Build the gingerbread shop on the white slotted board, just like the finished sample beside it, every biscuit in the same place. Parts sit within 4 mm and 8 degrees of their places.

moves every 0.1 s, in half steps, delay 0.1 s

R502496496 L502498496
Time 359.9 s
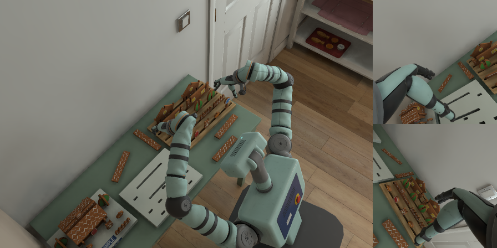C557 R530834511500600500411500547081t513490603i518589604m503590605e598839529 L466829451500600500589500453081t513510603i518411604m503410605e482812370

B499497500
B497490501
B494480503
L507494504 B492469504
B490460505
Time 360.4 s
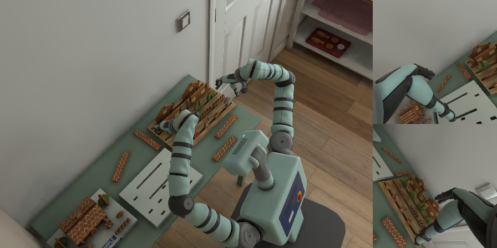C557 R533834514501600500411501546081t513490603i518589604m503590605e601839532 L470829454500600500589500454081t513510603i518411604m503410605e485812373

B487453507
B485447508
B484442508
B483439508
B483437508
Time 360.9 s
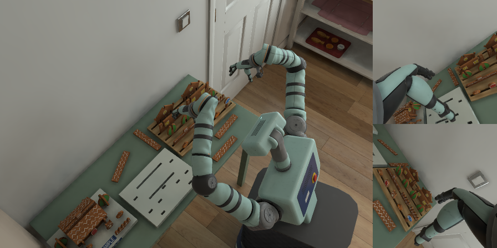C557 R550834535500600500410500544081t513490603i518589604m503590605e616839553 L489829473500600500590500456081t513510603i518411604m503410605e505812391

B483437508
B483439508
B484443507
B486448507
B488455506
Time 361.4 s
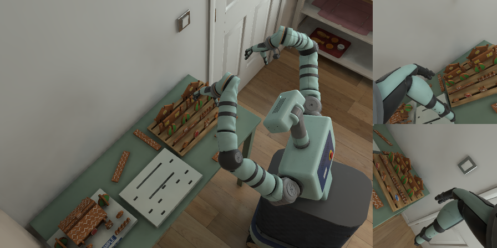C557 R571834562500600500409500541081t513490603i518589604m503590605e637839584 L512828498500600500591500459081t513510603i518411604m503410605e532812418

R497496494 B490463505
B493473504
B495483502
B498492501
hold
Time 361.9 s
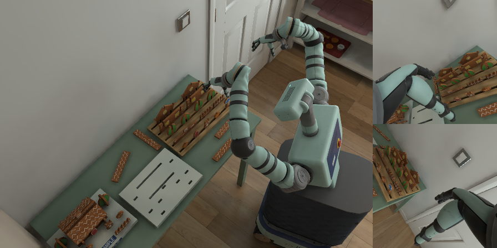C557 R578834572500600499408500539081t513490603i518589604m503590605e644839594 L520829507500600500592500461081t513510603i518411604m503410605e541812427

hold
hold
hold
R517498507500506500500 L504482502t500498501i500502501m500502500
R527502514500514500500 L499472506500504500500t500493501i500507501m500508500
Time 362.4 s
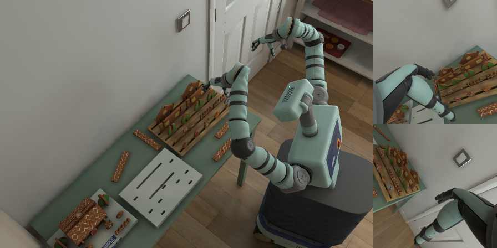C557 R579834572500600500409501541081t513490603i518589604m503590605e646839594 L519827507500600500592500461081t513510603i518411604m503411605e542812428

R542506524500524500500 L488486532500514500500t500489501i500511501m500512500
R555508533500532500500 L475510557502522501500t500487500i500512500m500512500
R559510538500534500500 L470538570502526501500t500488500i500511500m500512500
R559510538500534500500 L469560572502528501500t500488500i500511500m500512500
R559508538500534500500 L474576563501526503500t500487500i500512500m500512500
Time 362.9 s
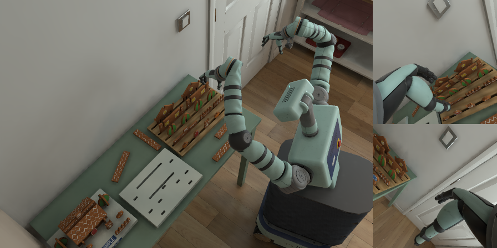C557 R592837581500600499422500563081t513490603i518589604m503590605e659840592 L514831521500600499584499445055t513495604i518427605m503426605e540817438

R559508535501534498500 L480586551503520504500t500487500i500511500m500512500
R548506525503526499500 L486594536504514502500t500489500i500512500m500512500
R532502517502518501500 L489600521502510501500t500492500i500505500m500505500
R514498507500510500500 L494604511502506501500t500497500i500505500m500505500
R504496500 L499604502i500501500m500501500
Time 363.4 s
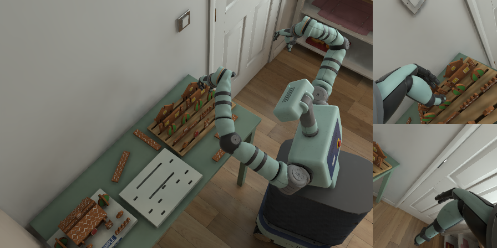C557 R604840589499600499440500580081t513490603i518589604m503590605e674842587 L509860532499600500574501433024t513479605i518442606m503442605e530835444

R502496496501500498500 L501604498t500495499i500507499m500504499
L502602496t500498500i500502500m500501500
L502596496t500494499i500505499m500503500
L502586496t500501500i500498500m500500501
L502564496
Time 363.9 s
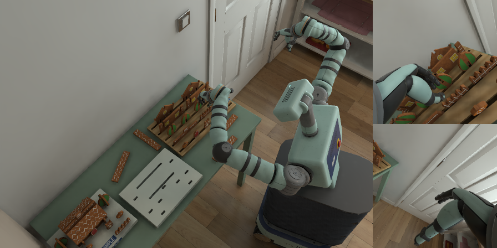C557 R604840589500600500440500580081t513490603i518589604m503590605e674842586 L509886533499600501574501433016t513475604i518447605m504445605e525846441

L501538498m500499500
L501516498
hold
hold
hold
hold
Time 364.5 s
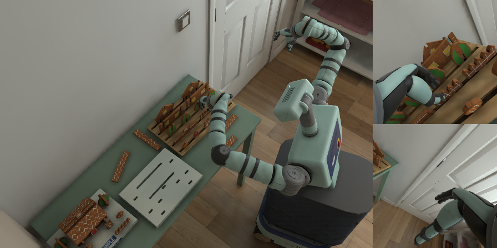C557 R604840589500600500440500580081t513490603i518589604m503590605e674842586 L509894533499600501574501433020t513477604i518444605m504444605e524852441

L502496496
R501494494 L503494495
R501492494
L502494496
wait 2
L501506498499502497500
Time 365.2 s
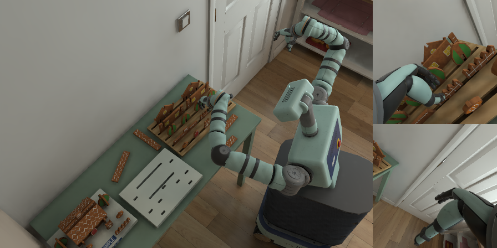C557 R604839588500600500440500580081t513490603i518589604m503590605e674841587 L509894532499600501574501433020t513477604i518444605m504444605e524852441

L500516500
L500528500e499514506
L501534498
L502528496
L502520496
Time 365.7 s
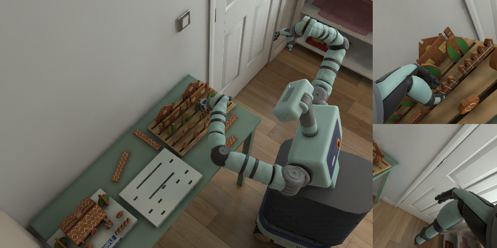C557 R604839589500600500440500580081t513490603i518589604m503590605e674841587 L509901533500600500574500432020t513477604i518444605m504444605e523855441

hold
hold
hold
Lt500495500i500504500m500505500
hold
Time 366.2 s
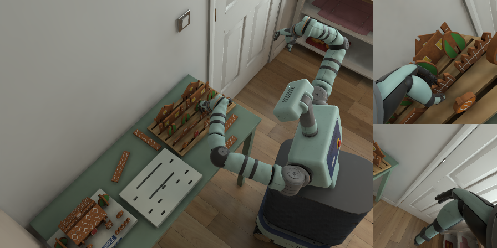C557 R604839588500600500440500580081t513490603i518589604m503590605e674841587 L509903533500600500574500432020t513477604i518444605m504444605e523856441

Li500505500m500506500
Lt500496500i500505500m500506500
Lt500497500i500505500m500506500
Lt500497500i500505500m500506499
Li500505500m500501499
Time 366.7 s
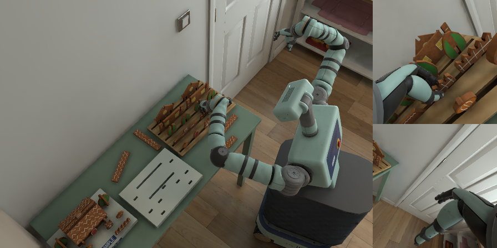C557 R604839588500600500440500580081t513490603i518589604m503590605e674841587 L509903533500600500574500432006t513471604i518452605m503453606e523856441

Lt500501500i500505500
L502494496t500496499i500502499m500502499
L502488496t501492498i500503498m500504499
L501478498t501490497i499503498
L501472498t501490497i499504498m500504499
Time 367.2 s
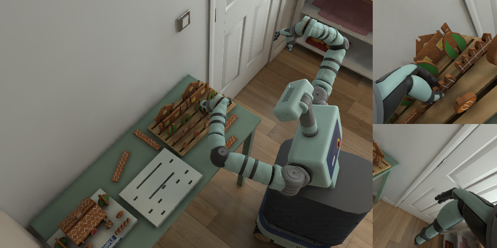C557 R604839588500600500440500580081t513490603i518589604m503590605e674841587 L509901532500600500574500432005t513471605i518454605m503454605e523855441

L501458494i499505498
L498436487t500492498i500506498
L491426470
L480430442501498503500
L472446420500498504500
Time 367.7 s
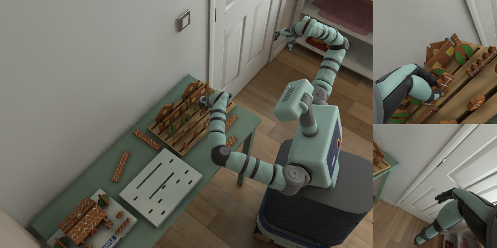C557 R604839589500600500440500580081t513490603i518589604m503590605e674841587 L507887528499600500574501432004t513470605i518453605m503454606e523847434

L466470406500500504500
L462486399500500504500
L462494399500498504500
L462496399500498504500
L462496399500498504500
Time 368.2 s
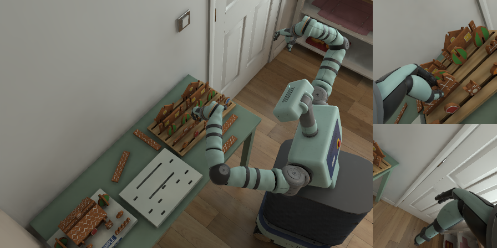C557 R604839588500600500440500580081t513490603i518589604m503590605e674841587 L498881505495600501574505433004t513470605i518454605m503454606e521846414

L463496397500498504500
L463494397500498504500e522506414
L463494397m501505497e528500420
L464496400500498504500
L464496400
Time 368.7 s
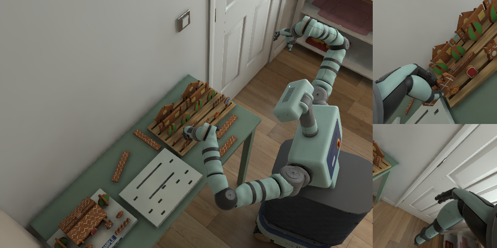C557 R604839588500600500440500580081t513490603i518589604m503590605e674841587 L486880474490599502575509434004t513470605i518454605m504455605e529848384

L462494399500498504500
L464494400500498504500
L464494400500500504500
L463494402502498505500
L463494402502498505500
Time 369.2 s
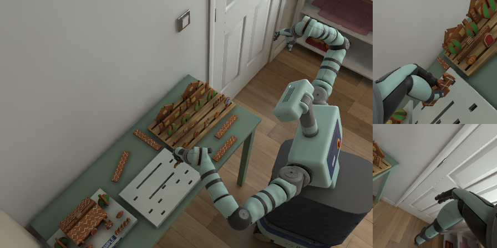C557 R604839588500600500440500580081t513490603i518589604m503590605e674841587 L475880447485599503575513435004t513471605i518454605m504455605e541849367

L464492400500498504500
L466494401499498506500
L465494403499498506500
L464494400500498504500
L465506403500498504500i499504498m500504498
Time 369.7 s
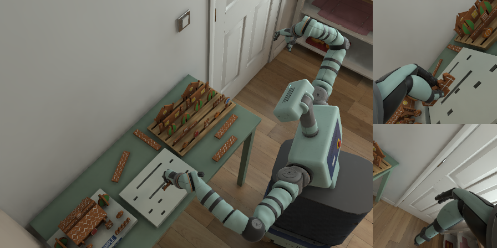C557 R604839588500600500440500580081t513490603i518589604m503590605e674841587 L466879422481598503575517436004t513471605i518454605m504455605e549848360

L466524408500498504500
L473544425500498504500
L485566451500500504500
L492566476
L498548490
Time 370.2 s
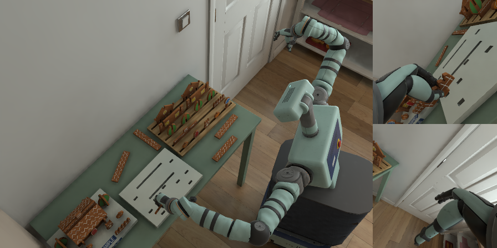C557 R604839588500600500440500580081t513490603i518589604m503590605e674841587 L457891400477597504575520437004t513471605i517453605m504455605e552849357

L503526499
hold
hold
L503496499
hold
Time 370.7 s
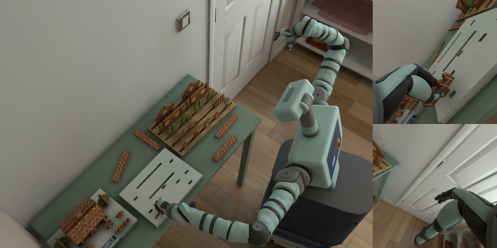C557 R604839588500600500440500580081t513490603i518589604m503590605e674841587 L457896399477597504575520437004t513471605i517453605m504455605e552850357

L502496501495504502500
L503494506483514502500
L505494507483516502500
L507500504
L509504500498502499500
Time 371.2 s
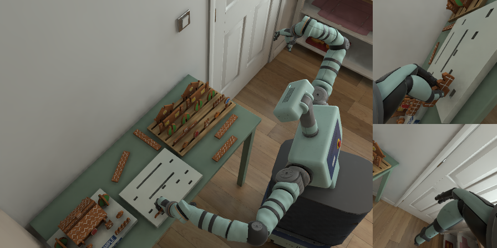C557 R604839588500600500440500580081t513490603i518589604m503590605e674841587 L457896400475597497569515430004t513471605i517453605m504455605e551850357

L510504498
L512502499
L512502499
L509502500
L507500499
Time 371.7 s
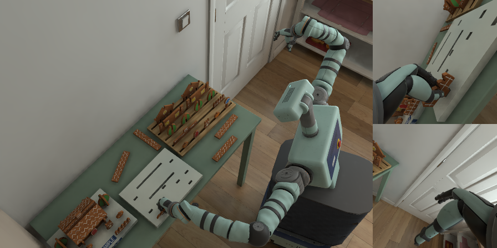C557 R604839588500600500440500580081t513490603i518589604m503590605e674841587 L460898400476597496569515429004t513471605i517453605m504455605e553849357

L503500499500502496500
L495500502498502486500
L490500502496502478500
L487500502493502474500e456514533
L490500502494500472500
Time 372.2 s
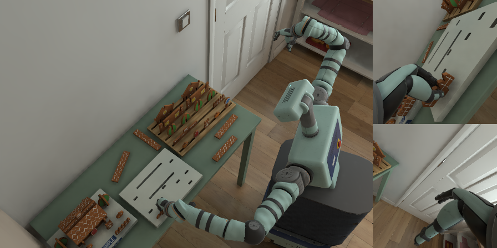C557 R604839588500600500440500580081t513490603i518589604m503590605e674841587 L459899400488599495569504428004t513471605i517453605m504455605e549852359

L495500502496500482500
L500504500498500495500
L503506499
L503508499
hold
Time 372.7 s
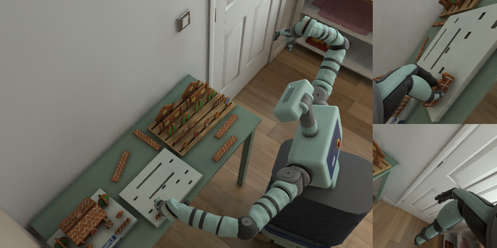C557 R604839588500600500440500580081t513490603i518589604m503590605e674841587 L458901400499600493569495428004t513471605i517454605m504455605e543853364

hold
hold
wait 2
Lt499491497i501504499m500503499
L504498502
hold
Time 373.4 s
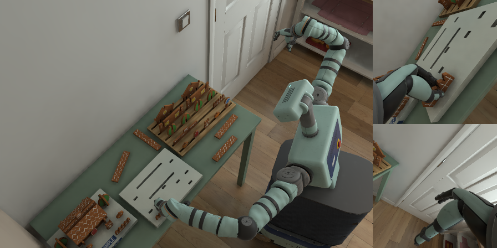C557 R604839588500600500440500580081t513490603i518589604m503590605e674841587 L458902400499600493569495428004t513470605i518453605m504455605e543853364

hold
hold
Lt500495498i500502499m500502499
Lt500499500i500501500m500501500
Lt500501500i500499500m500499500
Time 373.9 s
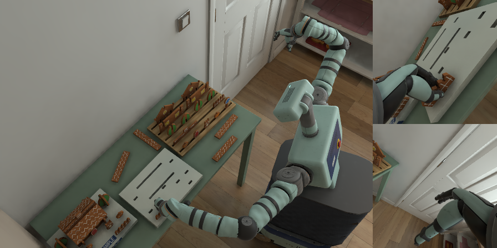C557 R604839588500600500440500580081t513490603i518589604m503590605e674841587 L458902400499600493569495428005t513471605i519453605m504455605e543853364

Lt500501500i500498500m500498500
Lt500502500i500497500m500497500
Lt500502500i500497500m500497500
Lt500506500i500493500m500492500
Lt500504500
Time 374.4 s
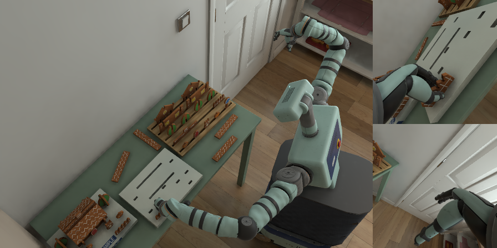C557 R604839588500600500440500580081t513490603i518589604m503590605e674841587 L458902400499600493569495428012t512474605i518449605m504450605e543853364

Lm500494500
Li499498500
hold
hold
L502490501
L502476501
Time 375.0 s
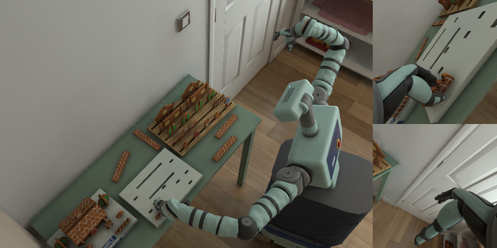C557 R604839588500600500440500580081t513490603i518589604m503590605e674841587 L458902400499600493569495428020t512477605i518444605m504444605e543853364

L506456505
L511434517
L521434538
L537458567
L548482590503498499500
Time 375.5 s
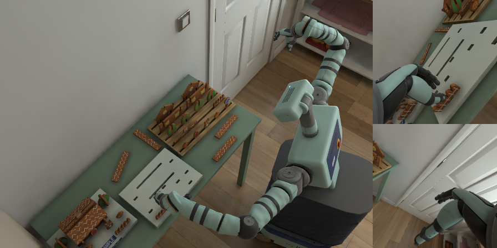C557 R604839588500600500440500580081t513490603i518589604m503590605e674841587 L460890405499600493569495428020t512477605i518444605m504444605e543851364

L550492596
L551494596
L551494596503500499500
L551494596503498499500e479496523
L551494596503498499500e473496531
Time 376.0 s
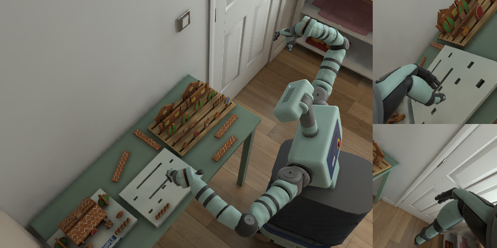C557 R604839588500600500440500580081t513490603i518589604m503590605e674841587 L473888431499600494570496429020t512477605i518444605m504444605e542849366

L550496594e471498534
Re501498498 L550496594503500499500e467498542
L550494596504498500500
L550494594
L552494595503500499500
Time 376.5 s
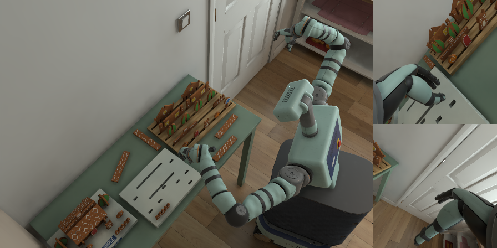C557 R604839588500600500440500580081t513490603i518589604m503590605e675841586 L488887461499600496572498430020t512477605i518444605m504444605e532848379

L552494595503500499500
L550496596503498499500
L550496596
L550494594
L550494594504498500500e484484591
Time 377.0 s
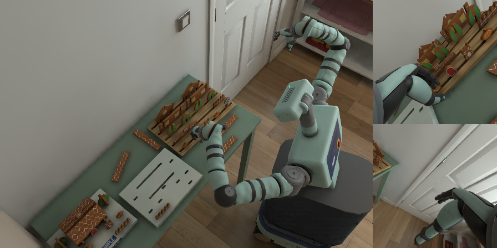C557 R604839588500600500440500580081t513490603i518589604m503590605e675841586 L502886488500600497572498431020t512477605i518444605m504444605e523846401

L550496594
L551494592
L551494592
L550494594504498500500
L547504587
